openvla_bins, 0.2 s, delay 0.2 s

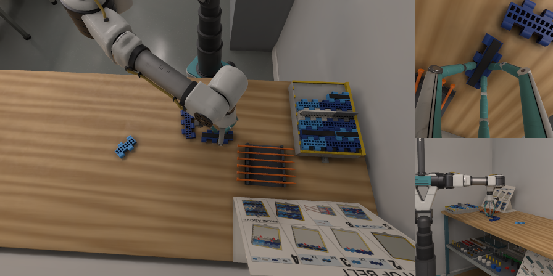R 48 -16 714, 1 35 94, 5 -94 35, 27, tips 0 -25 200, 15 8 200, -15 8 200. Base. Camera 682, 0 -34 -94

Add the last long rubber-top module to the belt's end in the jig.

128 125 119 128 128 128 13 128 133 126 123 125 125 134 125 125 128 128 128
